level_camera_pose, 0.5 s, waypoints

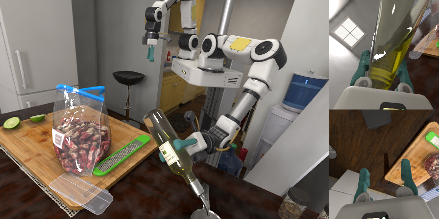R -61 105 898, 0 100 0, 23 0 -97, 72. L 48 258 349, -82 -9 -57, -37 84 40, 60. Camera 432, 5 39 92, 99 -12 0
R485526474500600500523500403072 L512565337418491443463584540060

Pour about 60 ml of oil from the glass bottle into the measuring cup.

L520554329422486440445560558051
